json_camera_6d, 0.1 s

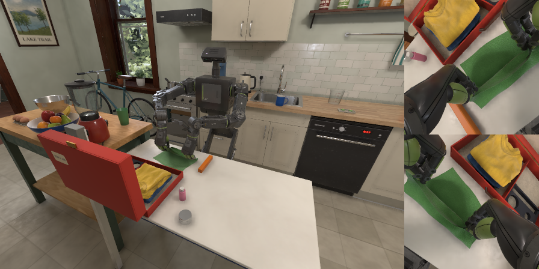R -221 90 1169, 19 64 75, -24 77 -59, 0, tips 15 41 124, 22 50 126, 4 49 126, -13 47 122, -28 49 109. L -73 130 1099, 19 64 75, 56 -69 45, 0, tips 14 -48 122, 22 -50 125, 4 -46 125, -12 -47 122, -28 -50 110. Base. Camera 1469, 1 -89 -45
{"right": {"position": [-0.221, 0.090, 1.169], "rotation": [0.951, 0.066, -0.303, -0.242, 0.769, -0.592], "gripper": 0.000, "thumb": [0.015, 0.041, 0.124], "index": [0.022, 0.050, 0.126], "middle": [0.004, 0.049, 0.126], "ring": [-0.013, 0.047, 0.122], "little": [-0.028, 0.049, 0.109]}, "left": {"position": [-0.073, 0.130, 1.099], "rotation": [-0.805, -0.336, 0.490, 0.563, -0.695, 0.448], "gripper": 0.000, "thumb": [0.014, -0.048, 0.122], "index": [0.022, -0.050, 0.125], "middle": [0.004, -0.046, 0.125], "ring": [-0.012, -0.047, 0.122], "little": [-0.028, -0.050, 0.110]}, "base": [0.000, 0.000, 0.000]}

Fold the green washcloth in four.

{"right": {"position": [-0.223, 0.092, 1.169], "rotation": [0.948, 0.070, -0.310, -0.250, 0.768, -0.589], "gripper": 0.000, "thumb": [0.022, 0.083, 0.097], "index": [0.018, 0.024, 0.112], "middle": [0.005, 0.033, 0.117], "ring": [-0.013, 0.047, 0.122], "little": [-0.028, 0.049, 0.109]}, "left": {"position": [-0.075, 0.131, 1.096], "rotation": [-0.804, -0.340, 0.488, 0.566, -0.690, 0.452], "gripper": 0.000, "thumb": [0.021, -0.082, 0.098], "index": [0.018, -0.025, 0.112], "middle": [0.005, -0.034, 0.117], "ring": [-0.012, -0.047, 0.122], "little": [-0.028, -0.049, 0.110]}, "base": [0.000, 0.000, 0.000]}
